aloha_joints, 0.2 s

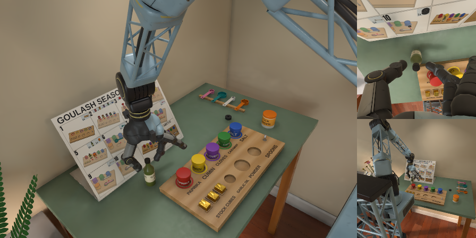R joints -42 47 -33 105 40 39 83, 682 193 106, 0 0 -100, -13 -99 0, 47, tips 0 -36 176, 30 124 157, 0 34 178, -30 124 157. Torso joints 645. Camera 166 518 686, 60 -55 -58, -70 -72 -5
[-0.737, 0.824, -0.584, 1.840, 0.692, 0.688, 1.445, 0.31, 0.000, -0.036, 0.176, 0.030, 0.124, 0.157, 0.000, 0.034, 0.178, -0.030, 0.124, 0.157, 0.645]

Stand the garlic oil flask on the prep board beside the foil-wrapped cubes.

[-0.720, 0.850, -0.559, 1.840, 0.713, 0.656, 1.429, 0.31, 0.000, -0.036, 0.176, 0.030, 0.125, 0.157, 0.000, 0.034, 0.178, -0.030, 0.124, 0.157, 0.645]
